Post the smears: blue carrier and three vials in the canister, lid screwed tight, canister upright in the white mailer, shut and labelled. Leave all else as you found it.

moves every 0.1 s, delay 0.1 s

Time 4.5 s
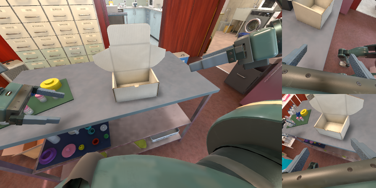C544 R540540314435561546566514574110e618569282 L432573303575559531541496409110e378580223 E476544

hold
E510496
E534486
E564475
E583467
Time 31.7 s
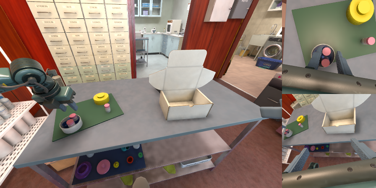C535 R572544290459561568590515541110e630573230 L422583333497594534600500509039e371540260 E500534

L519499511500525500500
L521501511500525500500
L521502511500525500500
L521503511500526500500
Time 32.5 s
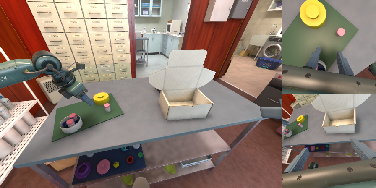C535 R572544290459561568590514541110e630573230 L439581342521594527580500440042e378539272 E500534

L520502510500526500500
L520502511501525500500
L519503510501524500500
L518502509500523500500
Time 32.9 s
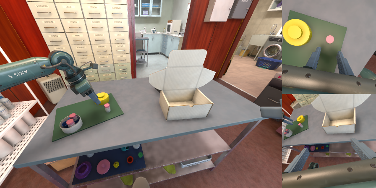C535 R572544290459561568590514541110e630573230 L448582347529594517551500414042e384539280 E500534

L513501507500518500500
L509500505500512500500
L504500502500506500500
hold
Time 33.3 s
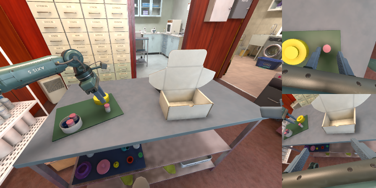C535 R572544290459561568590515541110e630573230 L454583350533594509526500403042e390540286 E500534

L500500500
hold
L500502500500500500497
L500509501
L500517503500500500497
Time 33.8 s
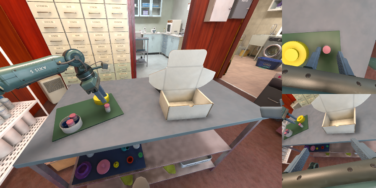C535 R572544290459561568590515541110e630573230 L454583350533594508524500403039e390540287 E500534

L500522504
L501522503
L501519501
L500514500
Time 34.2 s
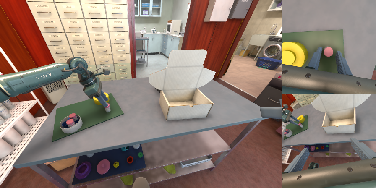C535 R572544290459561568590515541110e630573230 L455593352533594508524500403036e390545288 E500534

L500507500
L500503500
hold
L500500500500500500497
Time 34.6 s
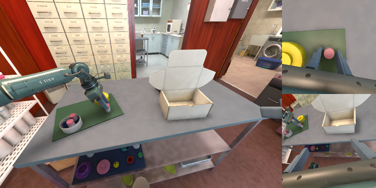C535 R572544290459561568590515541110e630573230 L455596352533594508524500403036e390545288 E500534

hold
L500500500500500500497
hold
L500500500500500500497
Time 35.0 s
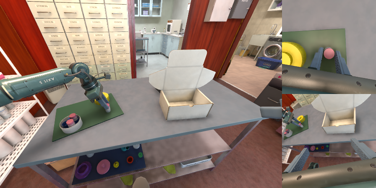C535 R572544290459561568590515541110e630573230 L455596352533594508524500403030e390546288 E500534

hold
L500500500500500500497
hold
L500500500500500500497
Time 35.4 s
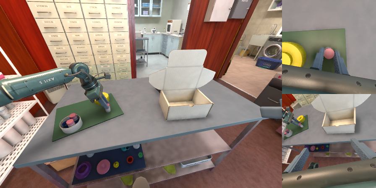C535 R572544290459561568590515541110e630573230 L455596352533594508524500403025e390546288 E500534

hold
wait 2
L500486500
L499472500
L494464498500499500500e498483497
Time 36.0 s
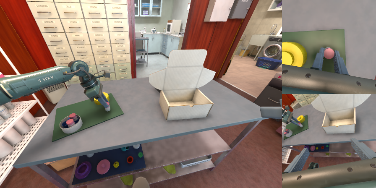C535 R572544290459561568590515541110e630573229 L455592352533594508524500403024e390545288 E500534

L485464495
L469476489500497500500
L456491484500495500500
L448498481500494500500
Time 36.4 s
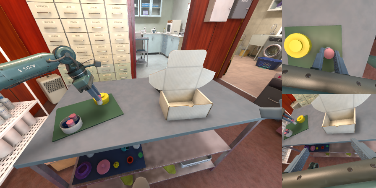C535 R572545290459561568590515541110e630573229 L442580347533594510529500404024e383540280 E500534

L448500481500494500500
L449501481500494500500
L450500482500494500500
L458500485499495500500
